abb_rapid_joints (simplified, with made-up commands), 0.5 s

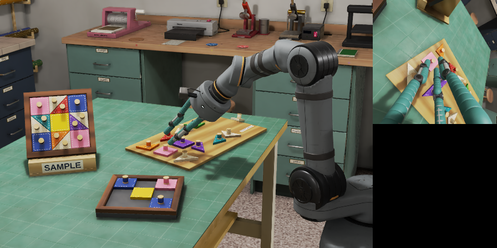R joints -40 70 0 114 30 34 27, 616 -44 68, 70 -5 -71, 71 -5 70, 26. Torso joints 537. Camera 7 1317 641, 36 -87 -34, -93 -38 -2
MoveAbsJ [-40.4,70.4,0.3,114.1,29.9,34.3,27.5], v10, fine, tool0;
g_MoveTo 26.2;
Set_torso [537.1];

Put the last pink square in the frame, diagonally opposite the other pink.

MoveAbsJ [-40.9,69.6,2.5,114.4,33.5,30.6,26.7], v30, fine, tool0;
